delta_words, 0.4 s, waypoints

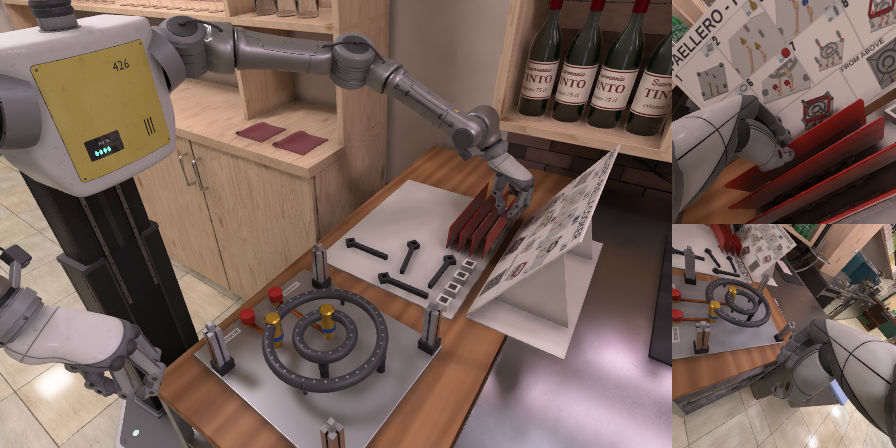R -290 455 311, 0 100 0, 100 0 3, 32, tips 15 27 134, 26 76 135, 7 75 135, -11 43 71. L 403 592 866, 0 100 0, -80 0 60, 0, tips 17 -42 134, 25 -57 135, 6 -56 135, -11 -43 65. Base. Camera 676, -3 58 82, 100 5 0

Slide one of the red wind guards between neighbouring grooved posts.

R away 1 open 1t500499500i500501500m500501500r500500500 L left 39 up 51 near 51 tipaway 0 open 1t501489496i499505498m500505497r500499496 B500500500
